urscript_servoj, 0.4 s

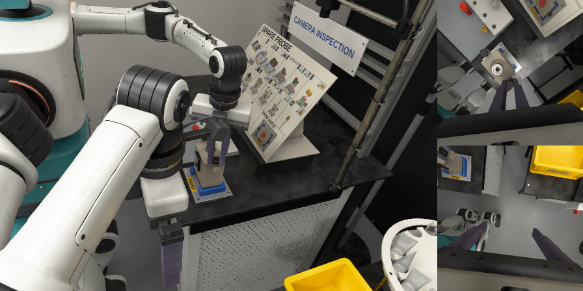R joints 108 97 -80 143 -68 108 -131, 230 -349 224, 0 0 -100, 0 -100 0, 128. L joints 91 -7 -87 73 90 -93 138, 423 -111 145, 0 0 -100, 84 -54 0, 18. Torso joints 359. Base. Camera 179 -633 653, 33 70 -63, 93 -35 9
servoj([1.8880, 1.6950, -1.3959, 2.4926, -1.1909, 1.8891, -2.2850]) # right
rq_move(0) # right
servoj([1.5870, -0.1296, -1.5250, 1.2770, 1.5756, -1.6161, 2.4023]) # left
rq_move(218) # left
set_torso([0.359])
set_base([0.000, 0.000, 0.0000])

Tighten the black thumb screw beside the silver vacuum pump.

servoj([1.5934, -0.1320, -1.5332, 1.2738, 1.5842, -1.6128, 1.4553]) # left
rq_move(238) # left
set_base([0.000, 0.000, 0.0001])
